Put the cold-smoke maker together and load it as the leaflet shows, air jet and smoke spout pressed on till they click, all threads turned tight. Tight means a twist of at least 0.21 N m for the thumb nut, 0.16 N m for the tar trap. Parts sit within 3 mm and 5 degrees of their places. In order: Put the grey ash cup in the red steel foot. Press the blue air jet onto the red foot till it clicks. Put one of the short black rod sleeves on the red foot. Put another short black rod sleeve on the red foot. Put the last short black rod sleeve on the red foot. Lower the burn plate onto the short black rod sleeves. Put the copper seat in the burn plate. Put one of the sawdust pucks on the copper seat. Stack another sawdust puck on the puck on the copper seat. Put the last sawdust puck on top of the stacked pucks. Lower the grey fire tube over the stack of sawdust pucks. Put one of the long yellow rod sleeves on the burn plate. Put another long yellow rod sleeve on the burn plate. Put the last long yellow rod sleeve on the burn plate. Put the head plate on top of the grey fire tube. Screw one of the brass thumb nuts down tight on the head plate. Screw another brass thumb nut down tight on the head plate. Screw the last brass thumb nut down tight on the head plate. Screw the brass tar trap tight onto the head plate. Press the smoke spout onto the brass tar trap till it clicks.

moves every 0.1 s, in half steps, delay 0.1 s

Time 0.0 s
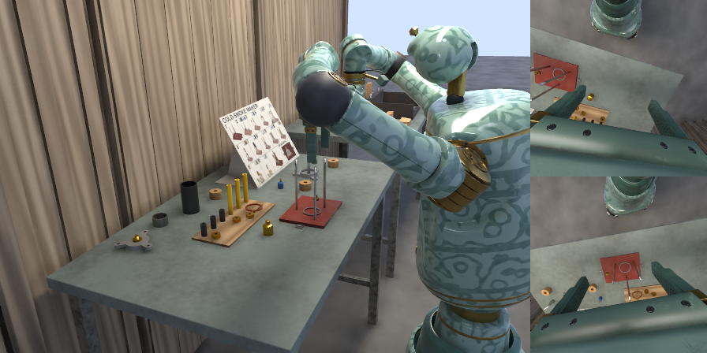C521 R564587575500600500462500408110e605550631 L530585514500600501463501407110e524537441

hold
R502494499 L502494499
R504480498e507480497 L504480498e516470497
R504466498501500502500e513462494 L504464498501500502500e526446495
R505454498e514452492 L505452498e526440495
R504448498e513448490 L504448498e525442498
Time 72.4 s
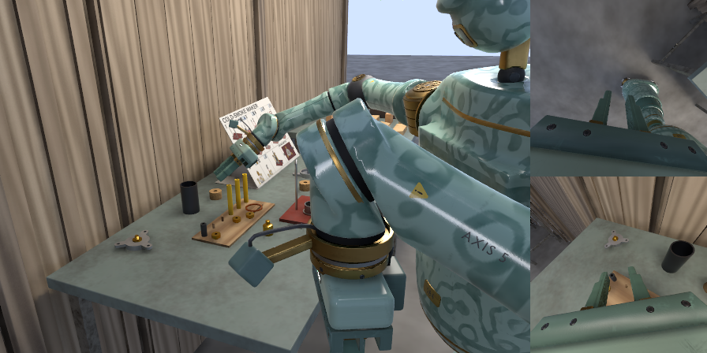C521 R457618561424560474470503595034e564558560 L517581329499600501494499600026e575551292

B499506514
hold
hold
hold
hold
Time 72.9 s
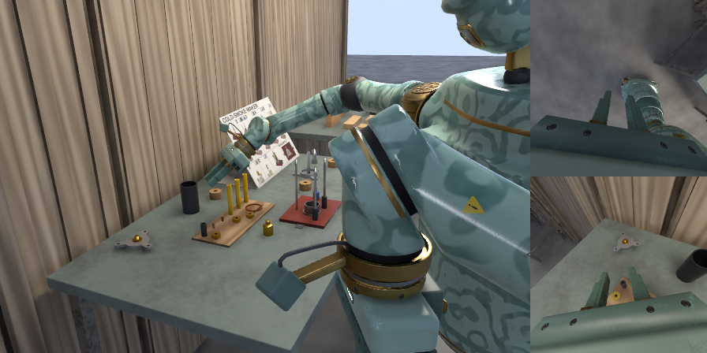C521 R455618556425560472467503594034e562558557 L520581326499600501492499600026e579551290

hold
hold
hold
R500514500
R499532498
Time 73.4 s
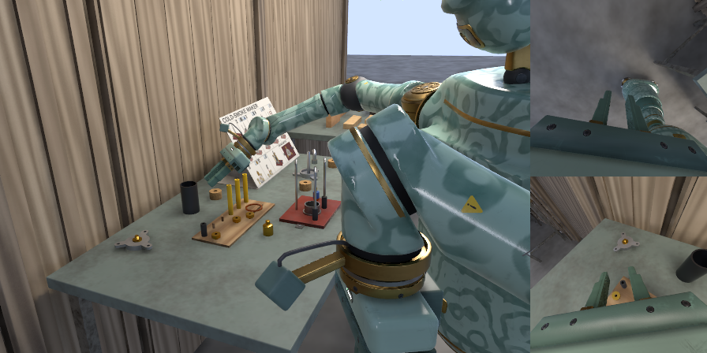C521 R455618556425560472467503594034e562558557 L520581326499600501492499600026e579551290

R497556497
R495578498
R497590497501500502500
R497586497
R497564499
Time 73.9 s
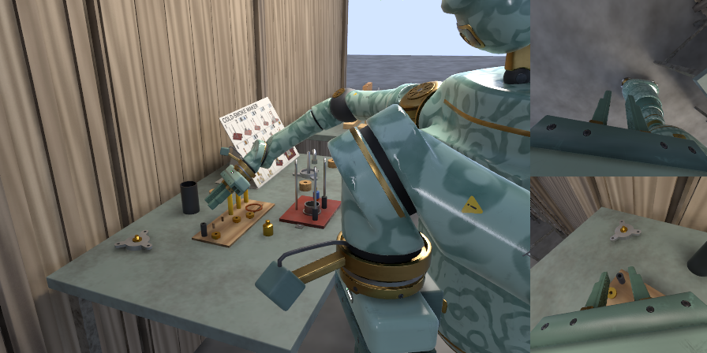C521 R453638555425559472467503594034e554564554 L520581326499600501492499600026e579551290

R499540498
R501518497
hold
hold
R501498502
R500500500
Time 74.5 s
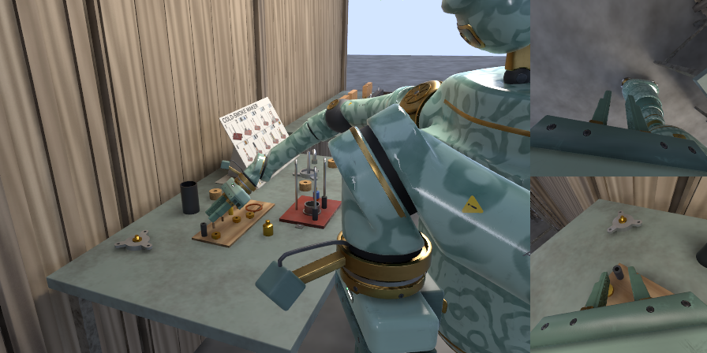C521 R453645555424559472467503595034e551571551 L520581326499600501492499600026e579551290

R495508498502500499500
R489518494
R483530490
R480536489
R480528489
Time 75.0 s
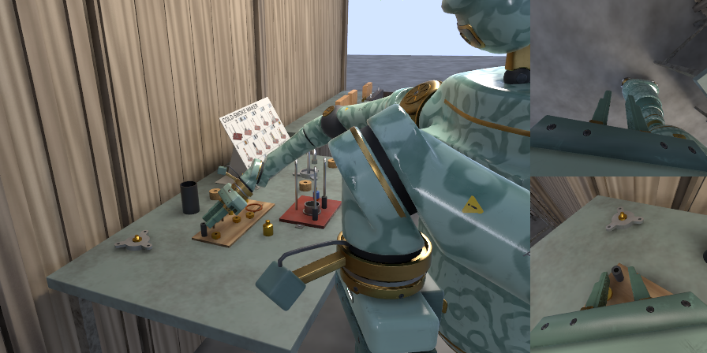C521 R450651553425560473467502594034e547575548 L520581326499600501492499600026e579551290

R483518492
R491508495
hold
R500500500
R500500500501498502479
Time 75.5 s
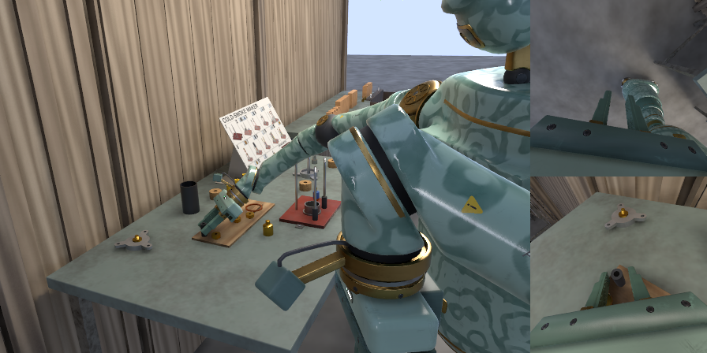C521 R447654552425560473468502595034e543580544 L520581326499600501492499600026e579551290

hold
R501498502500500500500
R501498502
hold
R500498500500500500495
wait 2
R502484499
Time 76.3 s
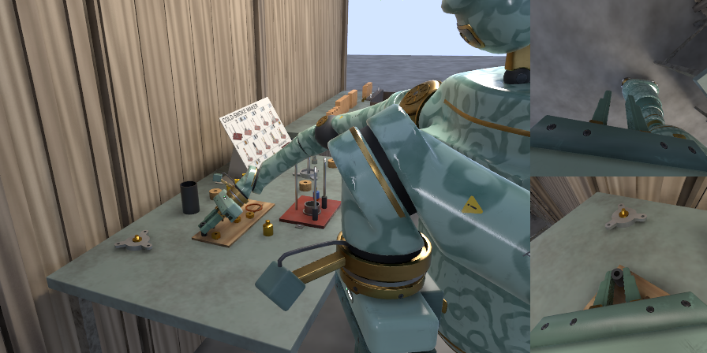C521 R447654552425559472467502594017e543580543 L520581326499600501492499600026e579551290

R504466498
R506444489500496500500
R509432472500490500500
R517444444500478500500
R525460419500468500500
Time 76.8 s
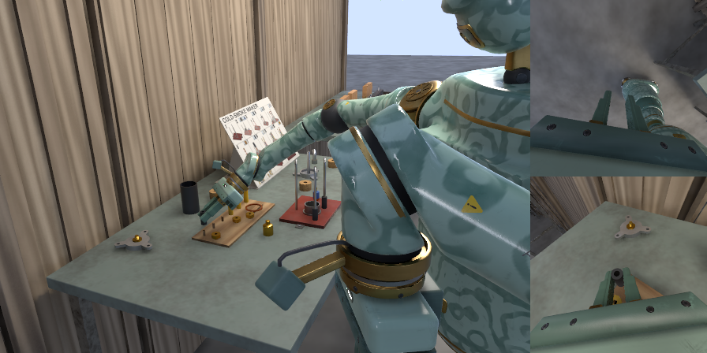C521 R449641545427560467459501591017e549569551 L520581326499600501492499600026e579551290

R528466405499464498500
R529466402499464498500e506470508
R531468403500462500500
R530468404500462500500
R530468406499462498500
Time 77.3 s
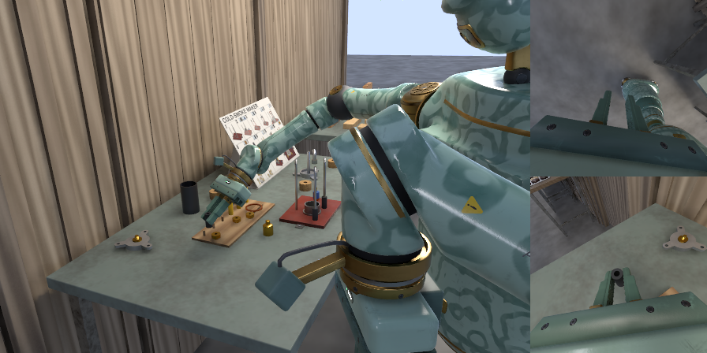C521 R458632519442560445431500573017e552562553 L520581326499600501492499600026e579551290

R531468403499462498500
R530468406498464501500
R531468403498462501500
R533470407499462498500
R531470407500464500500
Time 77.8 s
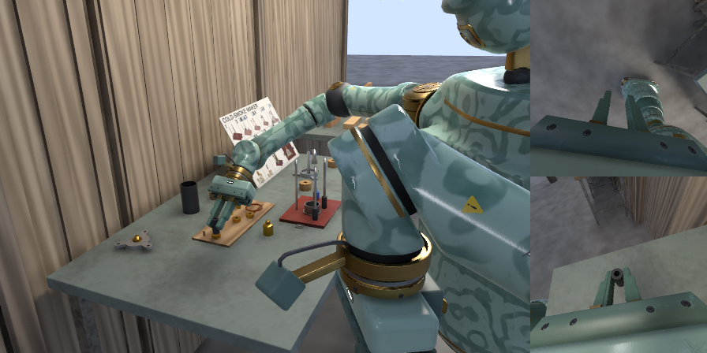C521 R467623494465560428410500544017e549560552 L520581326499600501492499600026e579551290

R531470407500464500500
R532470409500464500500
R532472409500464500500e462490478
R532472409500464500500e455488472
R532474409500464500500
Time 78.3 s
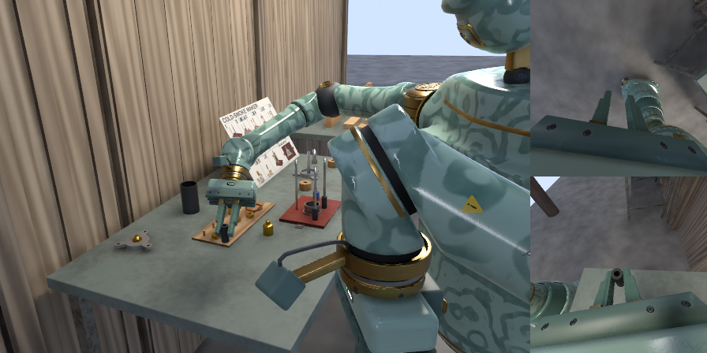C521 R476615468491560421401500511017e540558547 L520581326499600501492499600026e579551290

R533476411500464500500
R533474411500464500500
R532474414500464500500
R532476414500464500500
R532476414500464500500e447488440
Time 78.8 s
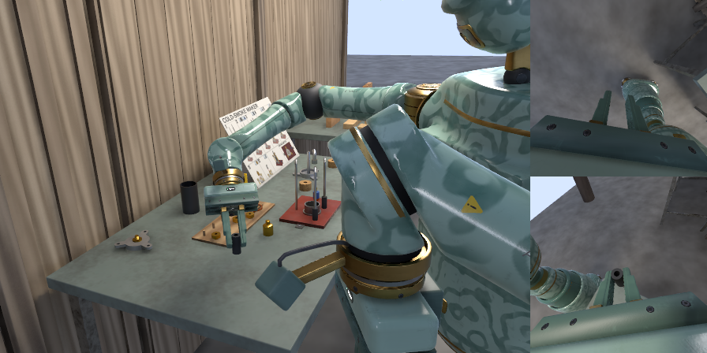C521 R485609444519561423403500476017e526557534 L520581326499600501492499600026e579551290

R532476414500466500500e446486432
R532476414500466500500e451488430
R531478416500466500500
R529478422500468500500
R522484442500476500500
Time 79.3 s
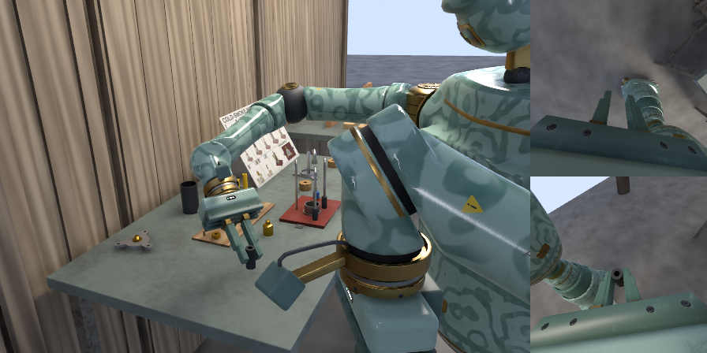C521 R494603421543561433416500446017e513554514 L520581326499600501492499600026e579551290

R514488463498484501500
R508494483
hold
R503500501500500500500
hold
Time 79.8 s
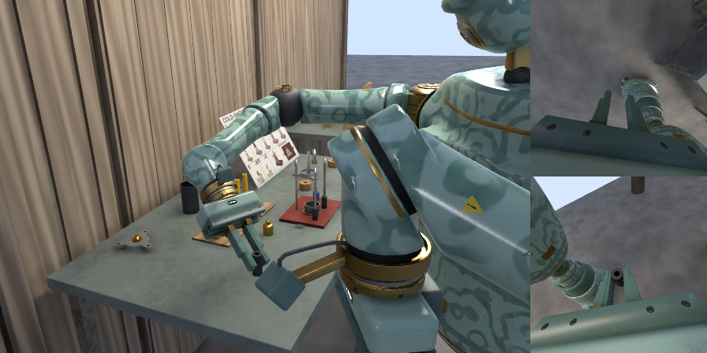C521 R496601416547561436420499440017e511554509 L520581326499600501492499600026e579551290

hold
R501498502 B501495494
B503487484
B506478474
B507470464
B509462453
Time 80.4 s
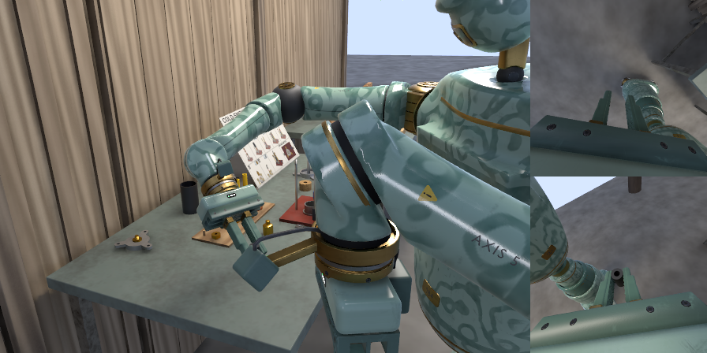C521 R494601426544561435417500444017e512554519 L514581334499600501496499600026e570551296

B510455445
B511449439
B511443431
B512439426
B512436424
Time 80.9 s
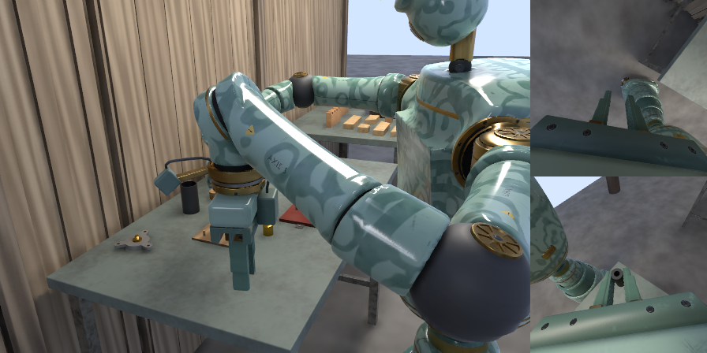C521 R488601477529561426407500463017e527554563 L487581382499600501518499598026e535551333

B512436424
B513437424
B513438424
B512440428
B511445434
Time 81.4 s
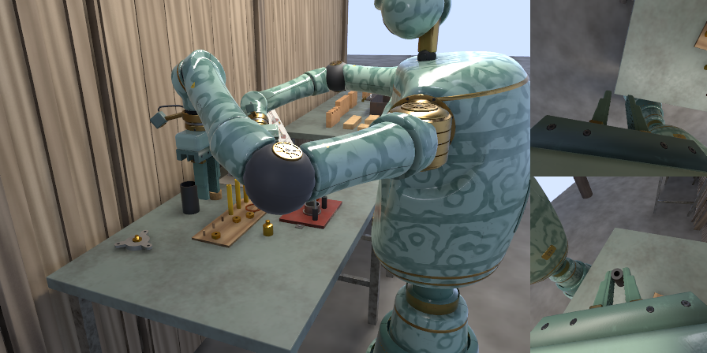C521 R500602551504561421400500495017e568554624 L469581462500600501549499587026e496551405

B510450440
B509458449
B508464457
B507472466
B505481476
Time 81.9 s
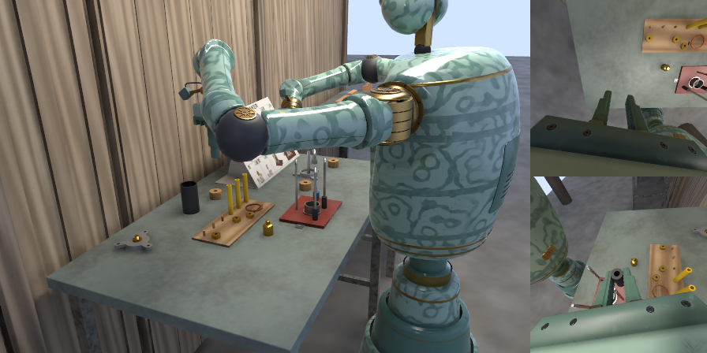C521 R520601594488561421401499515017e598554650 L472581513500600501565500576026e487551448

B503490487
hold
hold
hold
hold
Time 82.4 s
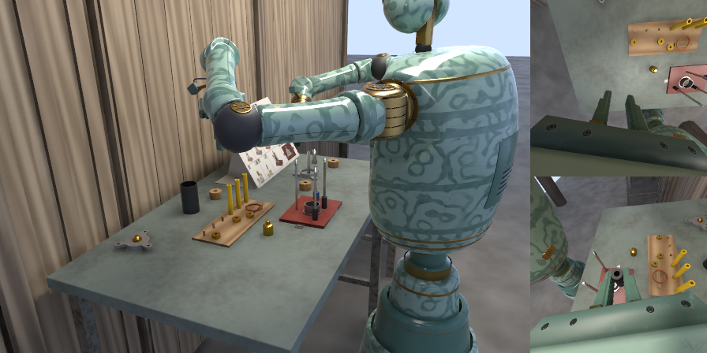C521 R523601600485561422402500518017e602554652 L473581520500600501568499573026e486551453

hold
R499506498
R498512495
R498518496499500498500
R500518500
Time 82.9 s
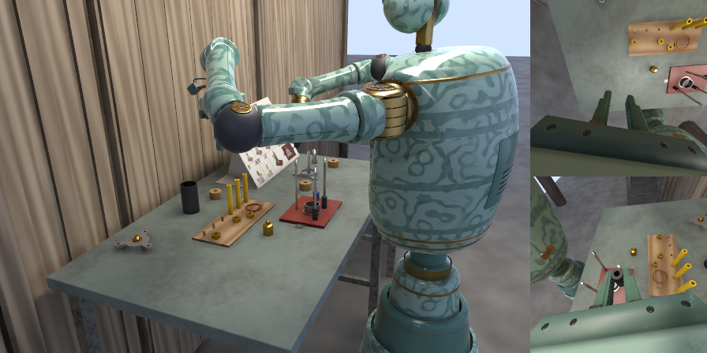C521 R523603600486561422402500518017e601555652 L473581521500600501568499573026e486551453

R500510500
hold
hold
hold
R499500487
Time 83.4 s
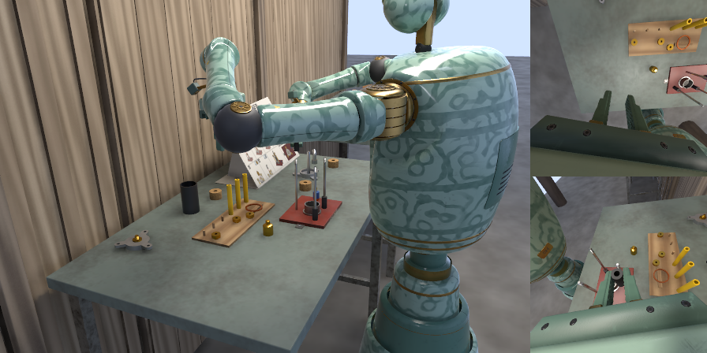C521 R523605600486561422402500518017e601556652 L473581521500600501568499573026e486551453

R498504475
R496506460500498500500
R497506453
R497504460
R498504470
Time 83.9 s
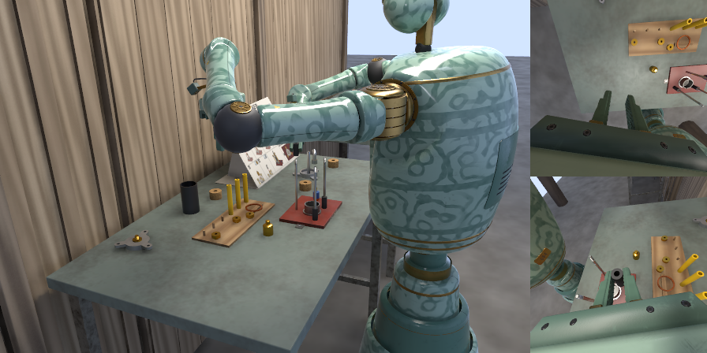C521 R522607590487561422401501517017e598557650 L473581521500600501568499573026e486551453

R497506484500500500500
R500510496
R500512500
R500512500
R502514499
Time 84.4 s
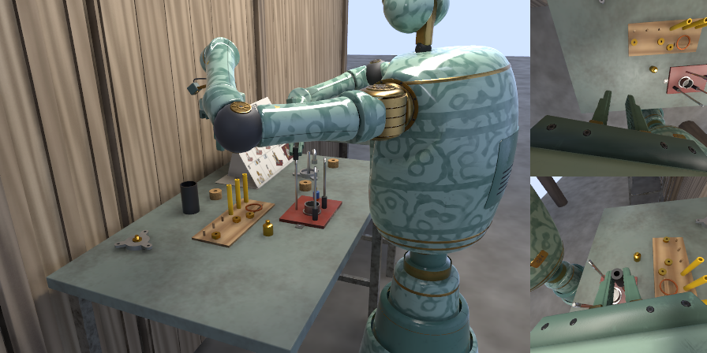C521 R522610588487561422401501517017e597559649 L473581521500600501568499573026e486551454

R501512497
hold
hold
hold
R501516497
R501536497
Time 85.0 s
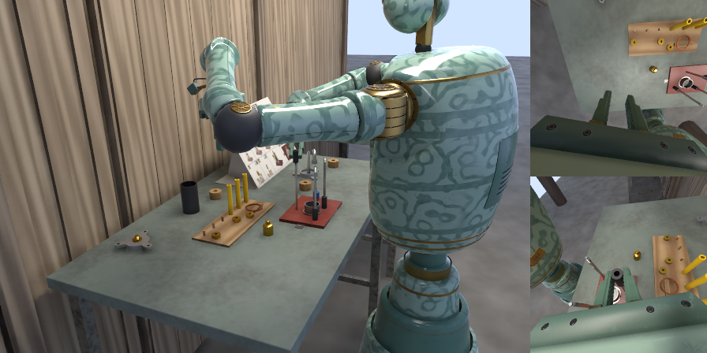C521 R522611588487561422402501517017e597560649 L473581521500600501568499573026e486551454

R501562497
R501580497
R499588498e484544483
R500590500
R502588499
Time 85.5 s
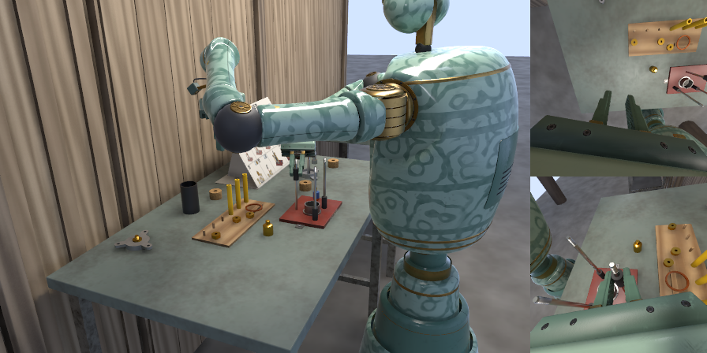C521 R521629588487560421401501517017e594569646 L473581521500600501568499573026e486551453

R500588500
R500576500
R502562499
R502540499
R500524500
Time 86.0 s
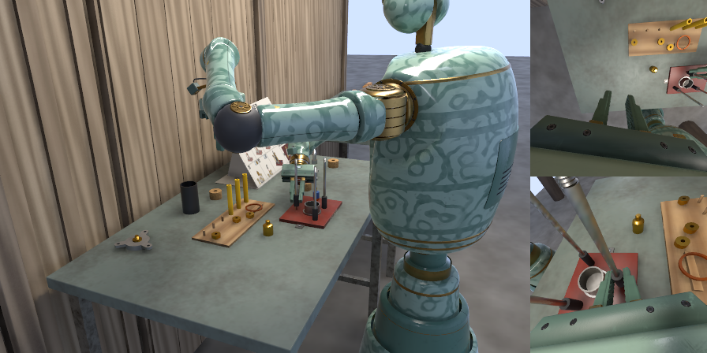C521 R521652588486560421402501517017e591584639 L473581521500600501568499573026e486551453

R500510500
hold
hold
R500508500502500499510
R500508500502500499509
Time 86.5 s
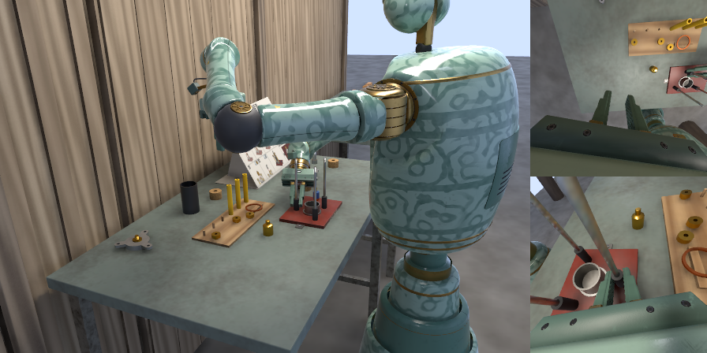C521 R521653588487560421402501518019e591584639 L473581521500600501568499573026e486551453

hold
R500498500
hold
hold
hold
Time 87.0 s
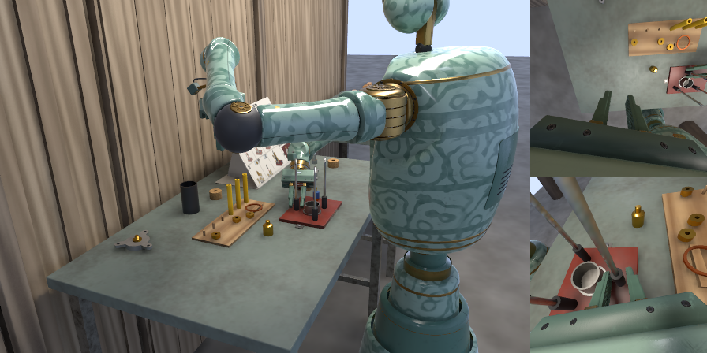C521 R521654588487560421402501518026e590585638 L473581521500600501568499573026e486551453

R503490512
R505480526
R509468544502500499500
R512456562505500498500
R516456580514504496500
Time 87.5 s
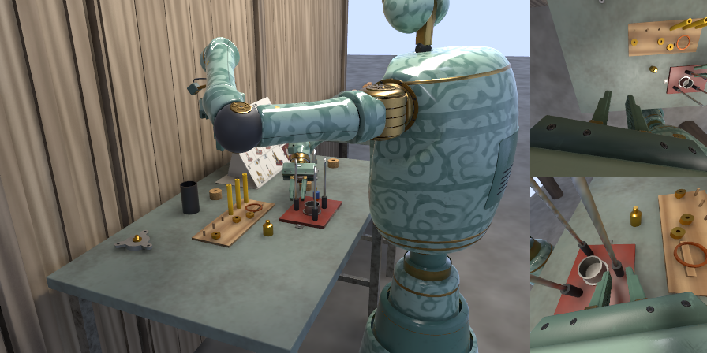C521 R523648598487562423402501518026e594579643 L473581521500600501568499573026e486551453

R522464593522506495507
R524470599528508494500
R523472601532508493500e522436525
R523472601532508493500
R523474601531508491500
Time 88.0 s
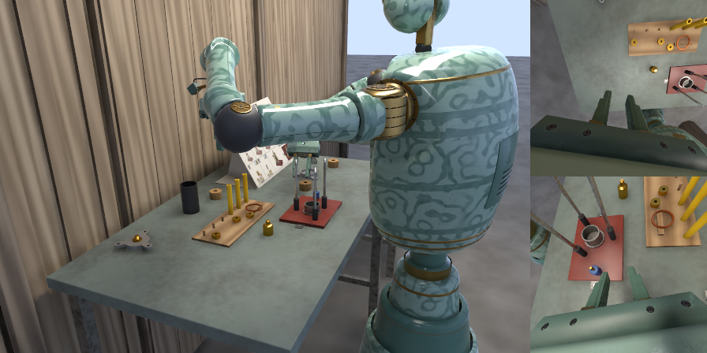C521 R528640622486579440403501525033e600566650 L473581521500600501568499573026e486551453

R524478603531508491500
R523480606531508491500
R525480607530508489500
R525480605530508489500
R525482607532510488500
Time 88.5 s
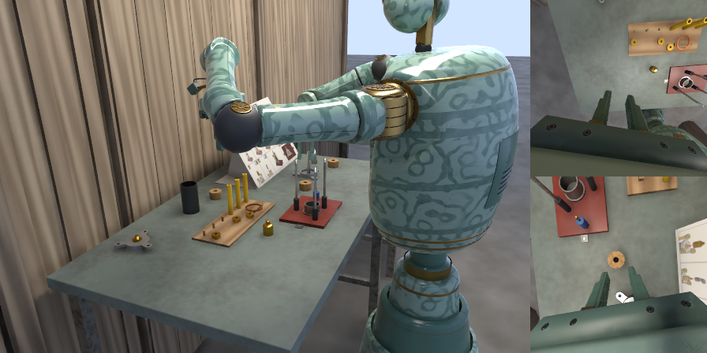C521 R535634654490595469406501534033e604553653 L473581521500600501568499573026e487551453

R527482606532510488500
R526484602530508489500
R522486595527506488500
R516490572522506490500
R512492547515504494500
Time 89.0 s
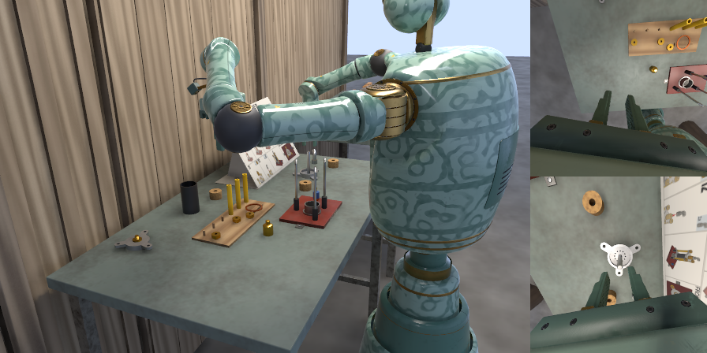C521 R541630679498600493409501541033e602550652 L473581521500600501568499573026e487551453

R505496522509502496500
hold
R500500500
hold
R501502497
R497506488
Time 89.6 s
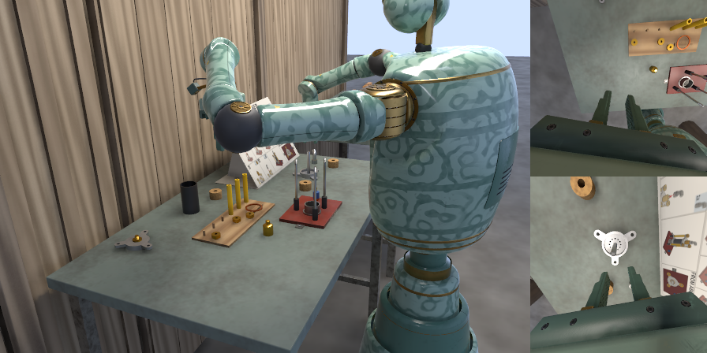C521 R542630683500600499409501542033e601550651 L473581521500600501568499573026e487551453

R493514479
R492526471
R491538469
R495542478
R497540488
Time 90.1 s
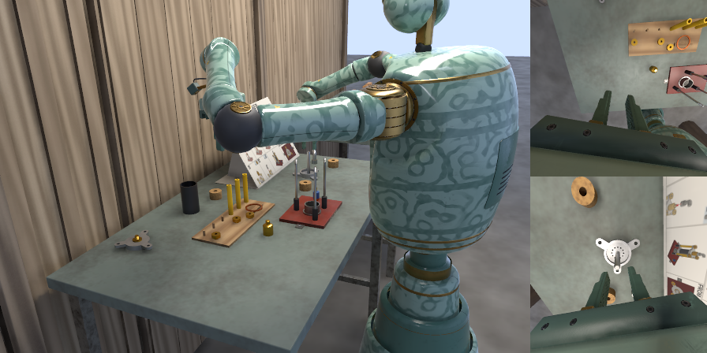C521 R540636678501600499409501542033e600552651 L473581521500600501568499573026e487551453

R498534496
R500526500
R502514499
hold
hold
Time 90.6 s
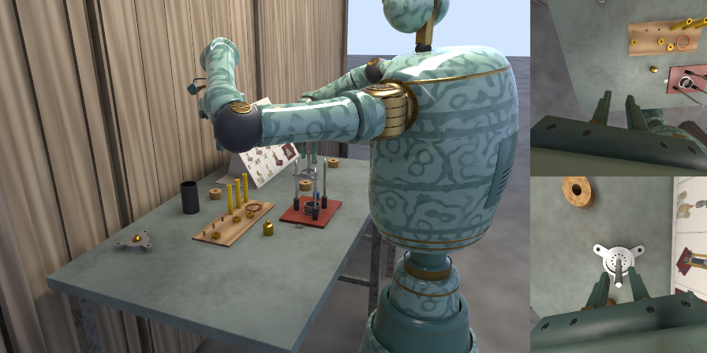C521 R539644676501600499409501542033e598557650 L473581521500600501568499573026e486551453

hold
R500500500498498501467
hold
hold
hold
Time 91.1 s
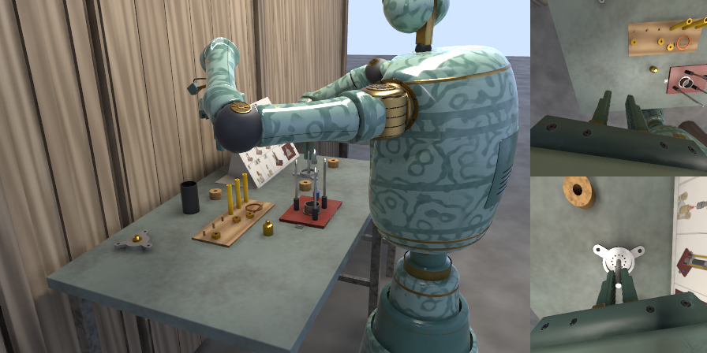C521 R539645676500600498409501542011e598557650 L473581521500600501568499573026e487551453

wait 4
R502480499
R500464496
R500450476500504500500
R499440452500506500500
R498438431500506500500
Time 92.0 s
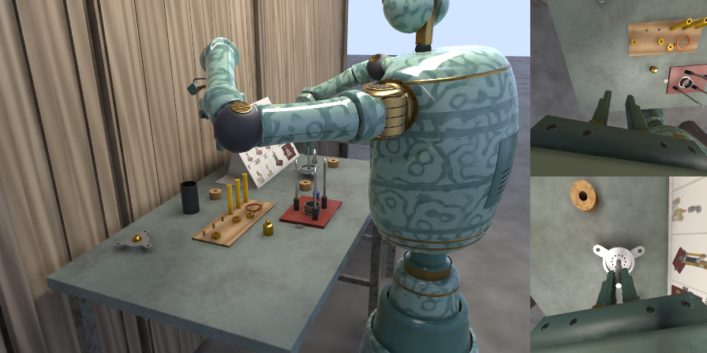C521 R539638674500600498410501543011e601552651 L473581521500600501568499573026e486551453

R498440416500508500500
R498440411500508500500
R498440411500508500500
R497442409499508498500
R496442408497508499500
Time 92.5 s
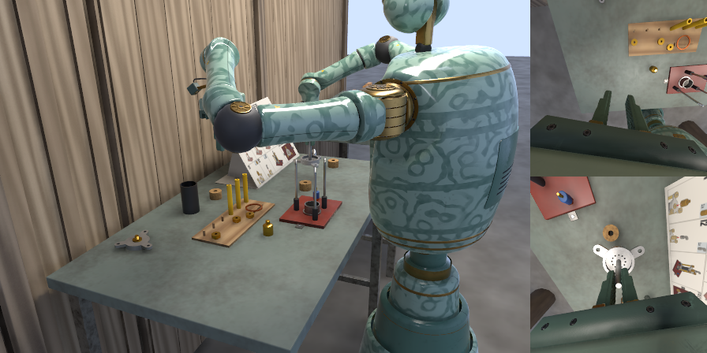C521 R539621653500600500413500549011e606538652 L473581521500600501568499573026e486551453

R496440408498510501500
R497440409500510500500
R496442408499508498500
R496444408497508499500
R496444408498508501500
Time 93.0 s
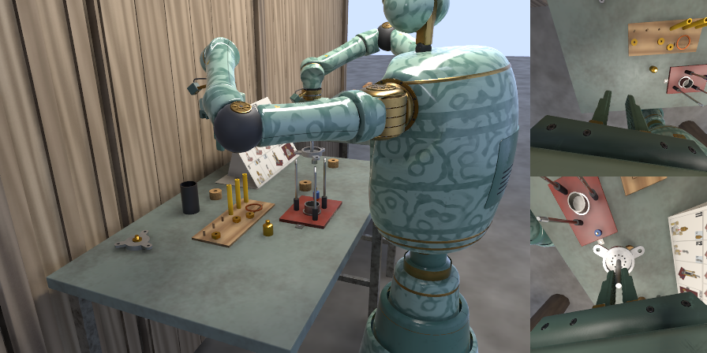C521 R538606628501600500417501556011e604527648 L473581521500600501568499573026e486551454

R498444407500508500500
R498446407500508500500
R496452408498508501500
R496466423498508501500
R497480440500506500500
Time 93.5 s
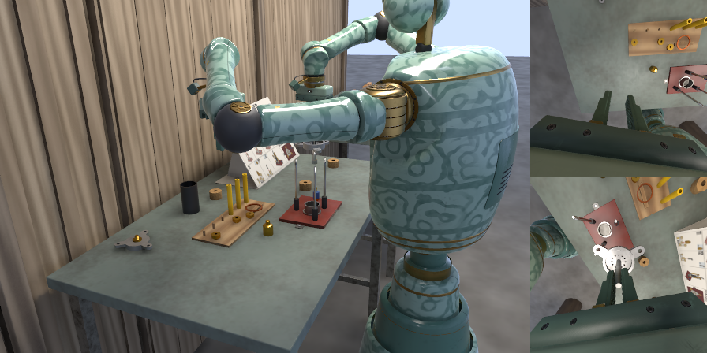C521 R538590601500600500422500563011e596517639 L473581521500600501568499573026e486551454

R500496450500504500500
R499508454498504501500
R499518468
R501526482
R501518493
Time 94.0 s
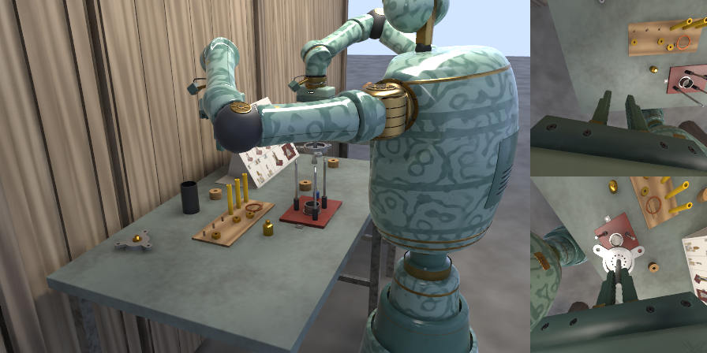C521 R538592589500600500425500566011e590518635 L473581521500600501568499573026e486551453

R501504497500502500500
hold
hold
R495500493
R487502486
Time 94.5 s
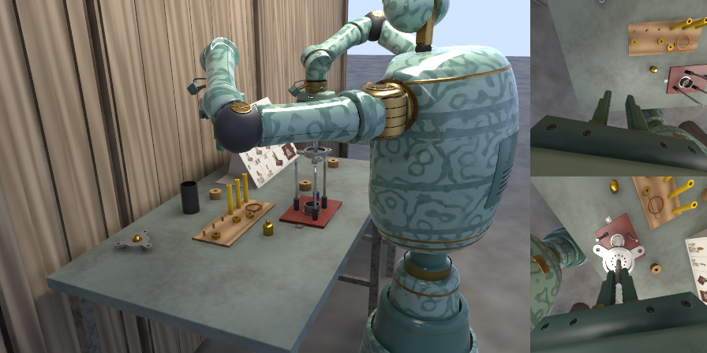C521 R538594588500600500425501566011e589518635 L473581521500600501568499573026e487551453

R486502482
R487502482
R493506490
R499510498
R502510499
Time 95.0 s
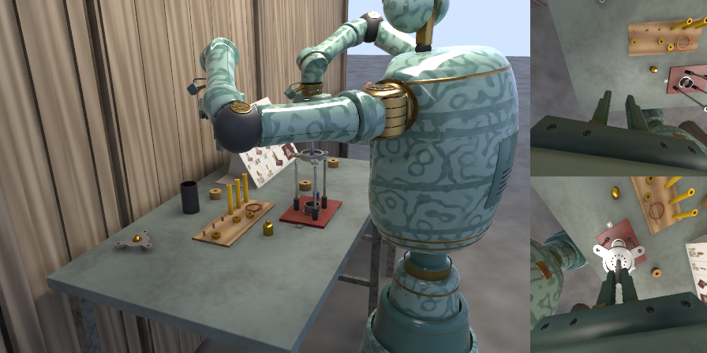C521 R534595585500600500425501566011e585520632 L473581521500600501568499573026e487551453

R502510499
R502510499
R502508499
R500504500
hold
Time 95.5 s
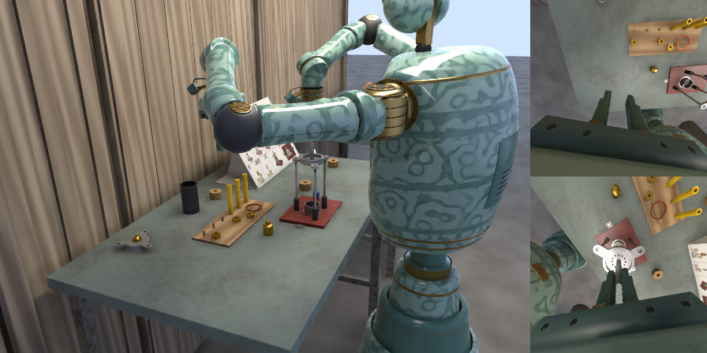C521 R534598585500600500425501566011e584521633 L473581521500600501568499573026e487551453

hold
hold
R502514499
R502536499
R500560500
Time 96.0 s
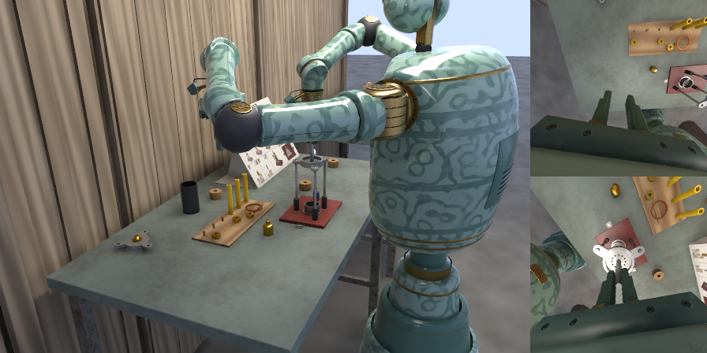C521 R534602585500600500425501566011e583523633 L473581521500600501568499573026e487551453

R500578500
R500584500
R500584500
R502574499
R502560499
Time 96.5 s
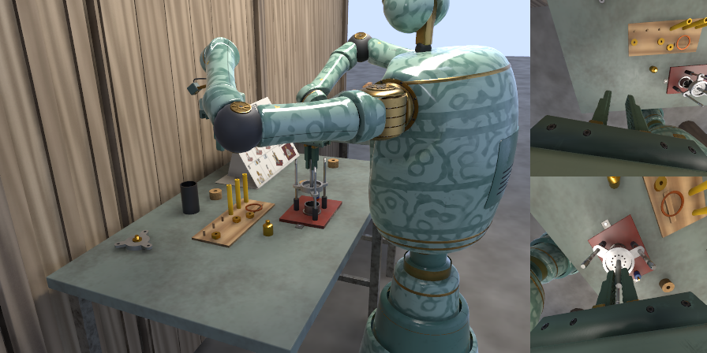C521 R534623585500600499425501566011e578534633 L473581521500600501568499573026e486551453

R502538499
R503522501
R500508500
hold
hold
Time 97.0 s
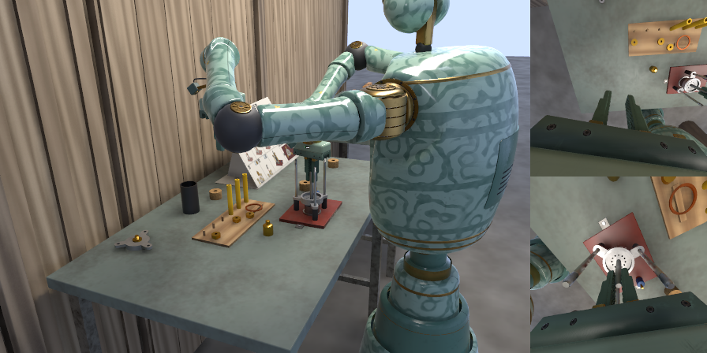C521 R534631585500600499425501567011e576541633 L473581521500600501568499573026e487551453

R502500499502500499510
R502500499502500499508
R500500500
hold
hold
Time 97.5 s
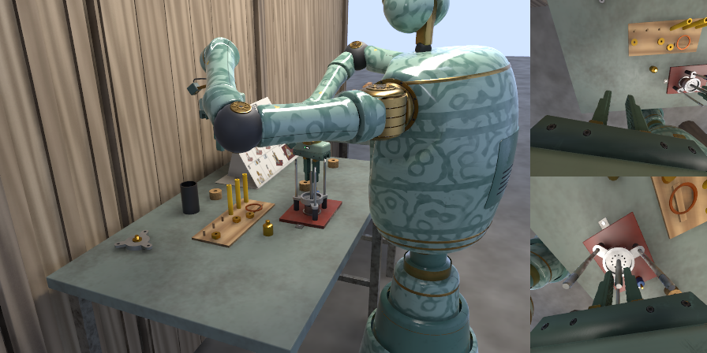C521 R534631585501600500425501567019e575541632 L473581521500600501568499573026e487551453

hold
R502484499
R502466499
R502444499
R501428502
R500428509497500503500
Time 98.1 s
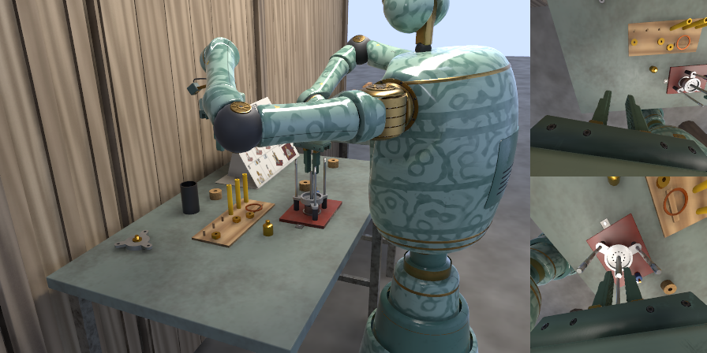C521 R534620585501600500425500566019e578534633 L473581521500600501568499573026e486551453

R496436521493500505500
R491460550487502510500
R483488571481504517500
R472510571478504520500e560534552
R460526557477504521500
